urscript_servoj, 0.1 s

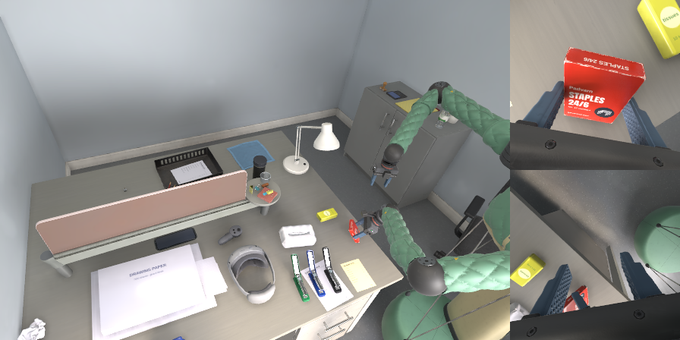R joints 86 79 -108 132 73 -74 -32, 517 -398 222, 1 0 -100, -100 4 -1, 62. L joints 77 7 -117 103 38 -70 -77, 628 -199 66, 48 -11 -87, -22 -97 0, 70. Torso joints 794. Base. Camera 1188 808 1345, -1 -74 -68, -100 -5 7
servoj([1.5008, 1.3785, -1.8910, 2.3080, 1.2776, -1.2906, -0.5563]) # right
rq_move(112) # right
servoj([1.3466, 0.1206, -2.0422, 1.7999, 0.6552, -1.2187, -1.3449]) # left
rq_move(93) # left
set_torso([0.794])
set_base([0.000, 0.000, 0.0000])

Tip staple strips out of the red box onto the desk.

servoj([1.5006, 1.3776, -1.8911, 2.3059, 1.2784, -1.2901, -0.5577]) # right
servoj([1.3132, 0.1010, -2.1286, 1.8851, 0.2653, -1.3978, -1.1313]) # left
rq_move(105) # left
set_base([0.000, 0.000, 0.0004])
